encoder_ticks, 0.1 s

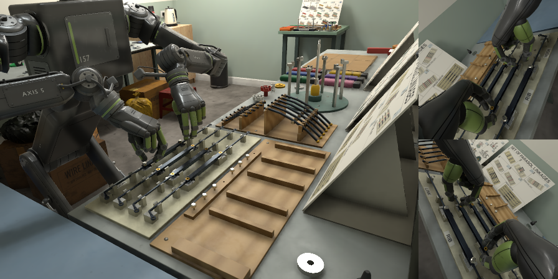R joints 62 58 -78 130 42 -61 48, 410 -139 58, 4 3 -100, 87 50 5, 15, tips 15 32 124, 24 62 125, 7 62 125, -10 41 60, -22 40 55. L joints 54 30 -71 124 32 -81 53, 410 11 58, 4 -2 -100, -87 50 -5, 14, tips 15 -33 124, 24 -62 126, 6 -61 125, -10 -40 65, -21 -39 59. Torso joints 367. Base. Camera 934 -618 420, -52 74 -43, 83 56 -6
2748,2709,1161,3530,2531,1354,2596,15,15,32,124,24,62,125,7,62,125,-10,41,60,-22,40,55,2664,2393,1240,3456,2409,1122,2647,14,15,-33,124,24,-62,126,6,-61,125,-10,-40,65,-21,-39,59,367,0,0,2048

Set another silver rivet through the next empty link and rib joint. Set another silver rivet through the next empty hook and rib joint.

2784,2658,1161,3419,2587,1382,2533,15,15,32,124,23,61,125,6,62,125,-10,41,64,-21,40,57,2694,2391,1260,3356,2459,1187,2581,13,15,-33,124,24,-62,126,6,-61,125,-10,-40,66,-21,-39,60,366,0,0,2048
